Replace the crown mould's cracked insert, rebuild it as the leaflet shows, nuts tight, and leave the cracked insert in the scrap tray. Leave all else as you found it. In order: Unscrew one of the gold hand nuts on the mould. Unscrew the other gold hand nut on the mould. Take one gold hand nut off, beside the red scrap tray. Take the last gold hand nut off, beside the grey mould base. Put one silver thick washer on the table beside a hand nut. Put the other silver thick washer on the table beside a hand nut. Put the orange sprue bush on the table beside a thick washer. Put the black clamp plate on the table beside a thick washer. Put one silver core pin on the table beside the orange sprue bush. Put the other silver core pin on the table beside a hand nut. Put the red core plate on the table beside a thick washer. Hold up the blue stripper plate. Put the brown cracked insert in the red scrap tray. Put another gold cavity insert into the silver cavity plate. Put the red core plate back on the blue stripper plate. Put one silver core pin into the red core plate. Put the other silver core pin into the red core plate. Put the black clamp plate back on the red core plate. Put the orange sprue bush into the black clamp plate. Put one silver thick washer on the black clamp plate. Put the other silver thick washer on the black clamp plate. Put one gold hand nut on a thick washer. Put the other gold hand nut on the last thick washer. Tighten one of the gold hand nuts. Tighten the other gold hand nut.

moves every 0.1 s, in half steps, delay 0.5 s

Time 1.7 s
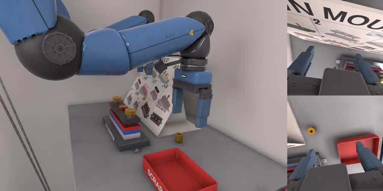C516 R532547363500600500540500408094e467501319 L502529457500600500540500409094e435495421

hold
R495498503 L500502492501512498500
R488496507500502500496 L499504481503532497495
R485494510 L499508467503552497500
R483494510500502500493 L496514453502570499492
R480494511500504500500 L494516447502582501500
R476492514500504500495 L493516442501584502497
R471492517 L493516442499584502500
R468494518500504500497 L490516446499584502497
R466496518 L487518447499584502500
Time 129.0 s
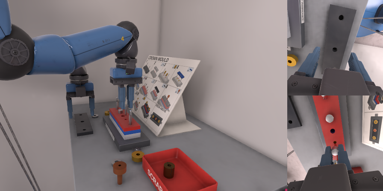C516 R487549392500600500592500540016e441504327 L442567413500600500408500460068e362506400

R499510502
R500508500
R500508500
R500510500
R500510500
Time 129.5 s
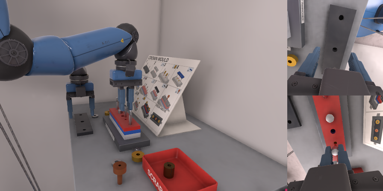C516 R487551391500600500592500540016e441504327 L442567413500600500408500460068e363506400

R500508500
R500508500
R498510499
R498510499
R500510500
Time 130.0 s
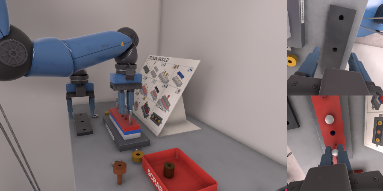C516 R487554392500600500592500540016e441504327 L442567413500600500408500460068e363506400

R500512500
R500516500
R500520500
R502500501
R500500500
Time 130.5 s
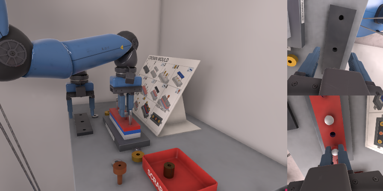C516 R487556392500600500592500540016e441504327 L442567413500600500408500460068e363506400

hold
hold
hold
hold
hold
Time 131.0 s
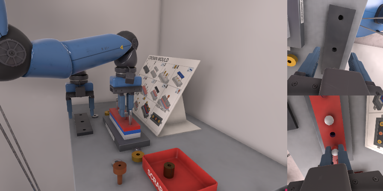C516 R487556392500600500592500540016e441504327 L441567413500600500408500460068e362506400

R498502499
R499504498
R499508498
R497508497
R499506498
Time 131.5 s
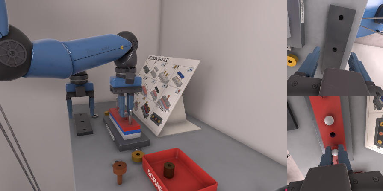C516 R487556392500600500592499540016e441504327 L441567413500600500408500460068e363506400

R498508499
R498506499
hold
hold
L500514500
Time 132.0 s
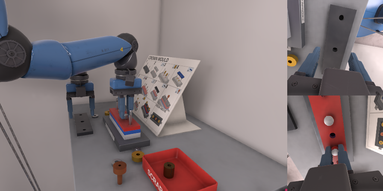C516 R487558392501600501592499540016e440504326 L442567413500600500408500460068e363506400

L500530500
L500536500
L500532500
L500520500
hold
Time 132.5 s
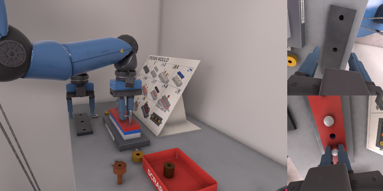C516 R487559392500600500592499540016e440504326 L442567413500600500408500460068e363506400

hold
R499500498499500502516 L499498498500500500472
hold
hold
hold
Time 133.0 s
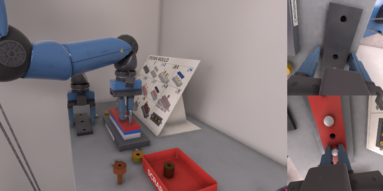C516 R487559392500600500592499540016e440504326 L442575413500600500408500460068e363506400

hold
hold
R499494502 L500496500
R500476500 L500480500
R501454498 L502458501
R500446494 L509432498
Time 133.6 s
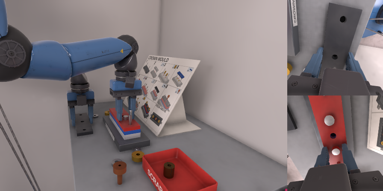C516 R487559391500600500592500540032e440504326 L442575413500600500408500460054e363506400

R498446483 L516412494
R502454453 L532408488
R504468422498500499504 L548416484
R505482402 L566436478
R504492391500500500506 L582456472
